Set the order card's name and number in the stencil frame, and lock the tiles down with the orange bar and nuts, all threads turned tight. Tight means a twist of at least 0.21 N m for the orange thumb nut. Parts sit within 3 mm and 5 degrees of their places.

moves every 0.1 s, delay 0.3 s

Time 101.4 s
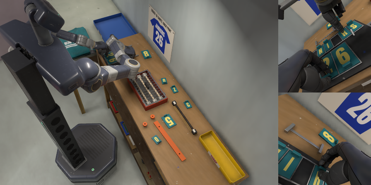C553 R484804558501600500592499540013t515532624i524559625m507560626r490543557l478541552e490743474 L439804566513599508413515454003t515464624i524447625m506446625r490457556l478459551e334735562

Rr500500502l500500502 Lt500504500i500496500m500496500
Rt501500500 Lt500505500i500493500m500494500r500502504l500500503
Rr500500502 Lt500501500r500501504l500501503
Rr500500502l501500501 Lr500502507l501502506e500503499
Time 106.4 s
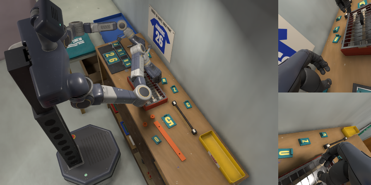C553 R528781482500600500585500447016t515531624i524562625m507562626r490540566l479539560e502737418 L507787547513599492413515547016t515469624i524438626m507438625r490459566l478461560e402743564

B499492446
B499493456
B499495467
B500497479
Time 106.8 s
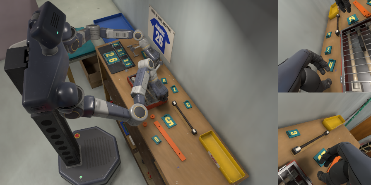C553 R535781448500600500572500430016t515531624i524562625m507562626r490540566l479539560e496737392 L528787517511599490425515564016t515469624i524438626m507438625r490459566l478461560e428743555

B500499491
hold
hold
hold
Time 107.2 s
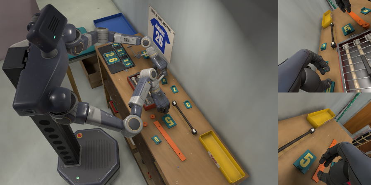C553 R535781431500600500564500423016t515531624i524562625m507562626r490540566l479539560e491737379 L536787499510599489432515572016t515469624i524438626m507438625r490459566l478461560e441743549

hold
hold
R498503488 L506504500504510500500
R496508477500501500500 L512509502507520499500
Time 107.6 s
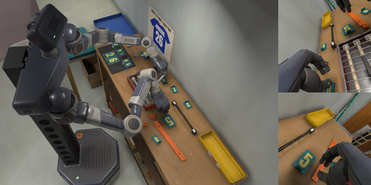C553 R535781431500600500564500423016t515531624i524562625m507562626r490540566l479539560e491737379 L536787500510599489432515572016t515469624i524438626m507438625r490459566l478461560e441743549

R496513464 L514511501508523498500
R495516455500502500500e486512461 L514511500508523498500
R493517450e483511458 L512512500508524497500
R492518449500502500500e479511458 L510513501508523496500
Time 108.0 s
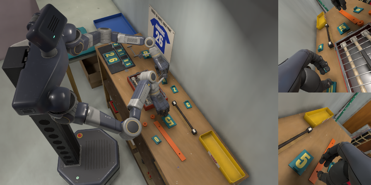C553 R534782426500600500563500422016t515531624i524562625m507562626r490540566l479539560e490739374 L539789501509599492444511582016t515469624i524438626m507438625r490459566l478461560e447742546

R492520452500503500500e476511462 L507515501506517497500
R494520458500502500500e477509469 L505516501503509498500
R496520472e483508481 L502511501501504499500
R497518485e490507492
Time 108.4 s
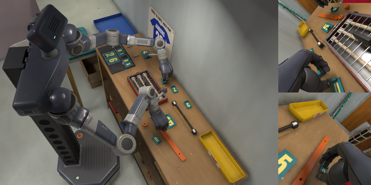C553 R532790405500600500561500421016t515531624i524562625m507562626r490540566l479539560e482745356 L545795501512599501476502597016t515469624i524438626m507438625r490459566l478461560e460739537

R498510494
R499503499500501500500
hold
hold
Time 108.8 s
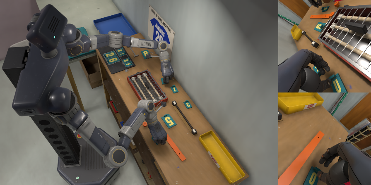C553 R530799392500600500560500420016t515531624i524562625m507562626r490540566l479539560e474748346 L547800502513599502485500599016t515469624i524438626m507438625r490459566l478461560e464739533

hold
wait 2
L499498501
hold
hold
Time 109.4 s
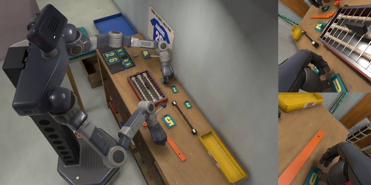C553 R530800392500600500559500419016t515531624i524562625m507562626r490540566l479539560e474749347 L547800502513599502485500599016t515469624i524438626m507438625r490459566l478461560e463739533

hold
R499506499 L498507499500500499500
R500513500t500504500i500496500m500495500 L498514499t500497500i500505500m500504500
R500514500t500505500i500495500 L498515499t500496500m500505500
R499511500i500495500m500494500 L499510499t500496500i500506500m500505500
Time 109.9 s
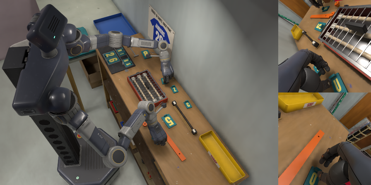C553 R530800392500600500559500419016t515531624i524562625m507562626r490540566l479539560e474749347 L547799502513599502484500599016t515469624i524438626m507438625r490459566l478461560e464739533

Rt500504500i500494500m500494500 L499505500t500496500i500506500m500505500
Rt499504500i500494500m500494500 Lt500496500i500506500m500505500
R499500499t500501500i500494500m500499499 L498500500t500498500i499501499m500506500
Rt500504498i499498499m499498498l500500499 Lt501496499i499503499m499501499
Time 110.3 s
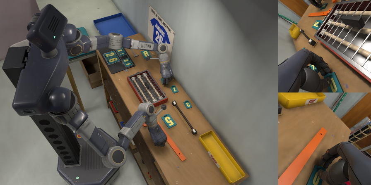C553 R531805392500600500559500419007t516535624i524558626m507557626r490540566l479539560e472751347 L547805502514599502484500599008t515465624i524443626m507442625r490459566l478461560e463741532

Rt501510497i498497498m499496498r500500498l500501498 Lt502491497i498504498m499502498r500500498l501500498
Rt501515495i498496497m499493497r500500497l501500497 Lt502486495i498507497m499505496r500500497
R499500500l501501497 Ll501500497
R499501501i499494498r500500497 Li499508498m500506497r500500497
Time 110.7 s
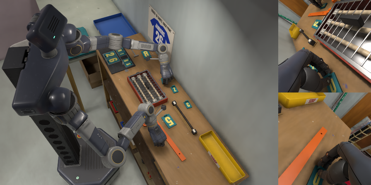C553 R531806392500600500559500419004t515535625i524554626m507555625r490540566l479539560e472751347 L546806502514599502484500599004t514465625i524445626m507446626r490459566l478461560e463742532

Rr500500497l501500498 Lr500500497l501500498
Ri499493498m500493497r500500497l500500498 Lr500500497l500500498
hold
Rr500500497l500500498 Lr500500497l500500498
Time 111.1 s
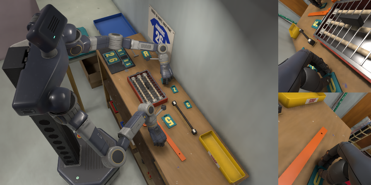C553 R531806392500600500559500419002t515537624i524555625m506554626r490540563l479540556e472751348 L546806502514599502484500599003t514463624i524446626m506445625r490460563l479461557e463742532

R499493500500499500500 L499492500
R499479501r500501497l500501498e506490498 L499479500i498506497r500499497l500499498
R499467509500494500500e510484498 L493470506500494500500e488490520
R496462523500483500500e512482500 L481467516500483500500e469493535
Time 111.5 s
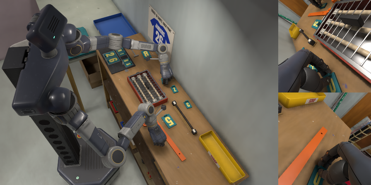C553 R531806392500600500559500419002t515537624i524554626m507554626r491540560l479540554e472751348 L546806502514599502484500599002t514463624i524447626m507445625r491460560l479461554e464742532

R494462536500474500500r499501499l500501499e514481503 L472469524500474500500r499499499l500499499
R494467547500470500500e517481509 L464477531500470500500
R494474550500471500500e517484514 L463486532500471500500
R496482540500477500500r500502499e513489514 L470491525499477500500r500498499l500499499
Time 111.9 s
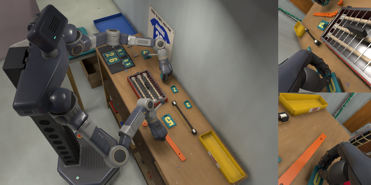C553 R531794397500600500569500427002t515537624i524554626m507554626r491541557l479541552e476746347 L543795505514599504473500596003t514463624i524446626m507445625r491459557l479460552e456739541

R497488526500484500500e508493509 L480493516499484500500
R499494511e504496504 L490496507500492500500
R500498502501498500500
hold
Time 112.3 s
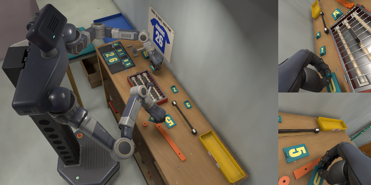C553 R528782417500600499592500461002t515537624i524554626m507554626r490542556l478542551e483739351 L529788519512599509437500577002t514463624i524446626m507445625r490458556l478458551e434739554

hold
R498500499
hold
B499504506
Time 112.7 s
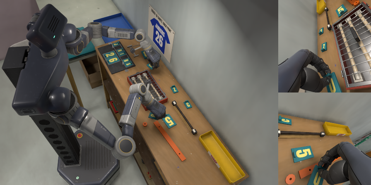C553 R528781420500600500595500468002t515537624i524554626m507554626r490543556l478542551e484738352 L526787521511599510431500573002t514463624i524446626m507445625r490457556l478458551e430738555

B498513520
B496524537
B495533552
B493539561
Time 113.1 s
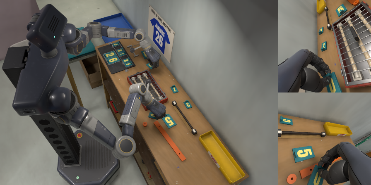C553 R528781422500600500595500469002t515537624i524554626m507554626r490543556l478542551e484738353 L525787523511599510430500572002t514463624i524446626m507445625r490457556l478458551e429738556

B492542565
B492540562
B494535555
B495527543
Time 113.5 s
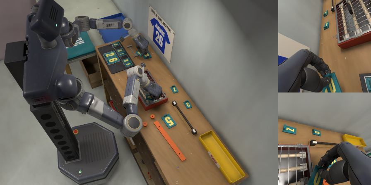C553 R524781459500600500599500485002t515537624i524554626m507554626r490543556l478542551e491738380 L504787558509599512419500559002t514463624i524446626m507445625r490457556l478458551e407738572

B497517528
L502499496
hold
hold
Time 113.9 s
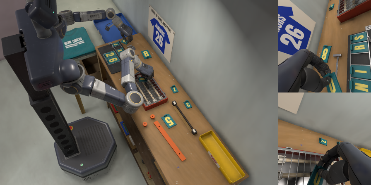C553 R513781493500600499600500500002t515537624i524554626m507554626r490543556l478542551e493738411 L479787588507599512411501546002t514463624i524446626m507445625r490457556l478458551e379738588

hold
hold
hold
hold
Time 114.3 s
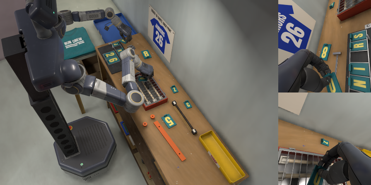C553 R514781492500600500600500501002t515537624i524554626m507554626r490543556l478542551e493738414 L479787587507599513411500546002t514463624i524446626m507445625r490457556l478458551e376738589

hold
hold
R494503511499496499500 L494502501501488499500
R487507527498491498500 L487506504502475498500
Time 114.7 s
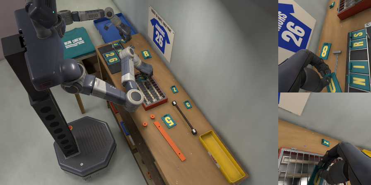C553 R513781494500600500600500501002t515537624i524554626m507554626r490543556l478542551e494738415 L478787588507599513411500546002t514463624i524446626m507445625r490457556l478458551e376738589

R479510542497486497500t502513496e502499535 L485507506503470497500
R475513552497482497500e500497544 L486507505503470497500
R474514555497481496500e497497547 L488508503503471497500
R476514553497481496500e494497545 L489509503504471498500
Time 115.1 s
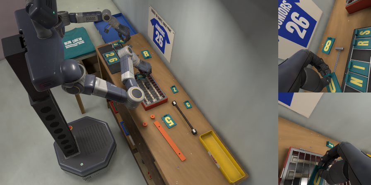C553 R510783501502600498599499510002t515537624i524554626m507554626r490543556l478542551e494738420 L475789590505599516403501523002t514463624i524446626m507445625r490457556l478458551e371740588

R480511542498485496500 L490510503504470498500
R486507528500490497500 L492512503504471498500
R493503513501495499500 L494515502503481499500
R498500503 L496516500502492500500
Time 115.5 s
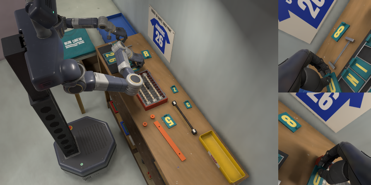C553 R499789525508599493593495537002t516537624i524554626m507554626r490543556l478542551e493737440 L469793592500598522402505479002t514463624i524446626m507445625r490457556l478458551e365746584

L497511500
hold
L499499500500500501500
hold
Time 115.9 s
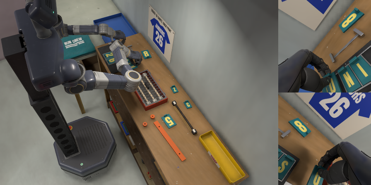C553 R497791531511599494590493543002t516537624i524554626m507554626r490543556l478542551e491737446 L467799593497597525410508457002t514463624i524446626m507445625r490457556l478458551e367756577

L500499499500500500500
hold
hold
R499499498
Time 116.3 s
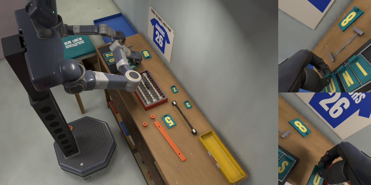C553 R497791531511599494590493543002t516537624i524554626m507554626r490543556l478542551e491737446 L467800593496597525410507457002t514463624i524446626m507445625r490457556l478458551e367756577

R500499497
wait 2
R499499499 Lt501487496i499505499
hold
L499499499500498500500
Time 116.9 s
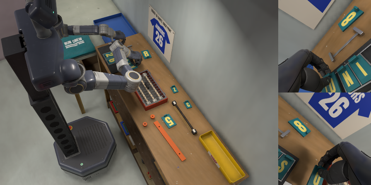C553 R497791530511599494590493543002t516537624i524554626m507554626r490543556l478542551e491737446 L467800593496597525410507457002t514463624i524446626m507445625r490457556l478458551e367756577

L499500500500495499500
L500502500501495499500
L500504499i499506497
L499505498
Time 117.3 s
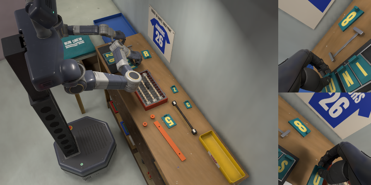C553 R497791530510599494590493543002t516537624i524554626m507554626r490543556l478542551e491737446 L467800593496597524410507456003t514463624i524446626m507445625r490457556l478458551e367757577

L499504499
L499502498
L498501496499500500500
L498502497495500500500
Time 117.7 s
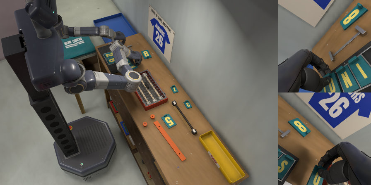C553 R497791530510599494590493543002t516537624i524554626m507554626r490543556l478542551e491737446 L467802594495597525412508452002t514463624i525446626m507445625r490457556l478458551e367759575

L499503500490500501500
L500503502490500502500t501494498i499503499m499504498
L500500501t500501500i500501500m500501500
Lt500502500i500499500m500499500
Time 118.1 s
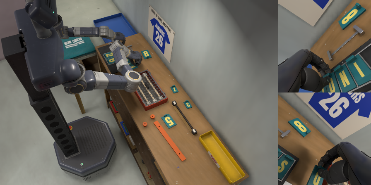C553 R497791530510599494590493543002t516537624i524554626m507554626r490543556l478542551e491737446 L467803593495598522413507452002t514462624i525446626m507444625r490457556l478458551e367759575

Lt500503500i500497500m500497500
Lt500504500i500496500m500496500
Lt500505500i500493500m500494500r500501502l500501501
Lt501506501i499495500m500496500r500504504l501503503
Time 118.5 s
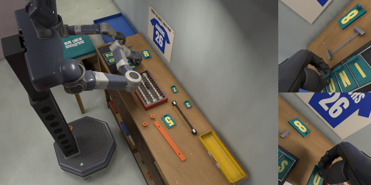C553 R497791530511599494590493543002t516537624i524554626m507554626r490543556l478542551e491737446 L467804593494599513412501452005t514464624i525445626m507444626r490457556l478458551e368757577

Lt501505501r500501505l501502506
L499495499t502505501r500501503l501502505
L499490499t502505500i500499500m500499500r500499504l500500502
L498483503t501510500i500490500m500491500l500500502
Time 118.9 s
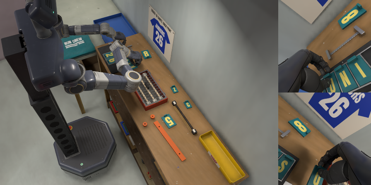C553 R497791530510599494590493543002t516537624i524554626m507554626r490543556l478542551e491737446 L467804594494599513412501452015t514468624i525439626m507438626r490458558l478459552e368757576

L496479508t500509500i500488500m500488500r500500503e498487509
R495500507 L489481520t499506500e492485509
R490501518 L483485533r500500502l500500502e486486507
R484501530500499500500 L479490541r500500502e484487505
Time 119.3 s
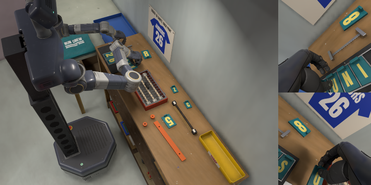C553 R497791530510599494590493543002t516537624i524554626m507554626r490543556l478542551e491737446 L466800594494599513412501452024t516475625i524435626m507435626r490459563l478461557e368756578

R480501539i498493497m499494497 L478494544r500501501l501500501e485487504
R478501543 L479495544r500501501
R478502544e472493545 L479494542
R478505542500500500500 L482494534
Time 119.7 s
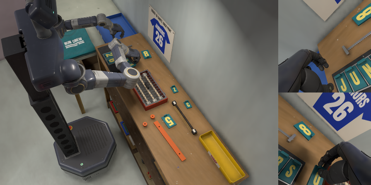C553 R493791538510599494590493544002t516537624i524554626m507554626r490543556l478542551e488737454 L460793607493599513412501452040t515481625i524426626m507426626r490459565l478461559e362750581

R479509540 L486496525
R484514529 L493497514
R492519515 L497498504
R498515504
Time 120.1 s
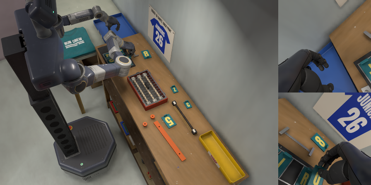C553 R484793558510599493590494544002t516537624i524554625m506554626r490543556l478542551e476734473 L451792626494599513412501452040t515481625i524426626m507426626r490460566l479461559e357745582

R499506499 L500499497500500500500
L500499498
hold
R500499499
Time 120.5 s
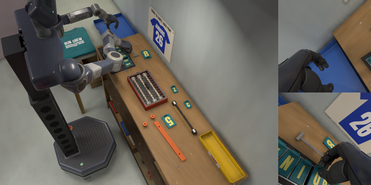C553 R479800567510599493590494544002t516537624i524554625m506554626r490543556l478542551e466736481 L449791630494599513412501452040t515481625i524426626m507426626r490460566l479461559e357744582

R500501499500499499500
R500503500499499498500
R500504500
R500503499
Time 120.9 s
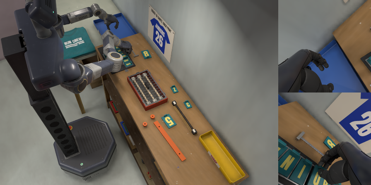C553 R479800567510599494590493544002t516537624i524554625m506554626r490543556l478542551e466736481 L450791630494599513412501452040t515481625i524426626m507426626r490460566l479461559e357744582

R498502499
R496500499501500501500
R498502498503500505500
R502504497505500510500t501512496i499494498m500495498
